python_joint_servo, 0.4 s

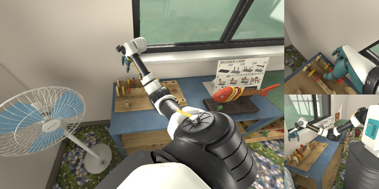R joints 41 28 79 28 -82 16, 610 -420 272, 7 21 -97, 96 -30 1, 50, tips 15 2 125, 15 92 126, 6 44 74, -10 40 66, -21 39 60. Torso joints 440. Base. Head -43 49. Camera 50 -59 740, 48 -44 -76, -68 -73 0
arm.servo_j([0.713, 0.493, 1.379, 0.489, -1.426, 0.281])
arm.gripper.move(0.050)
arm.move_thumb(0.015, 0.002, 0.125)
arm.move_index(0.015, 0.092, 0.126)
arm.move_middle(0.006, 0.044, 0.074)
arm.move_ring(-0.010, 0.040, 0.066)
arm.move_little(-0.021, 0.039, 0.060)
torso.move(0.440)
base.move(0.000, 0.000, 0.000)
head.move(-0.750, 0.855)

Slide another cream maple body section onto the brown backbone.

arm.servo_j([0.653, 0.258, 1.431, 0.092, -1.426, 0.562])
arm.gripper.move(0.051)
arm.move_middle(0.006, 0.043, 0.074)
arm.move_little(-0.021, 0.039, 0.059)
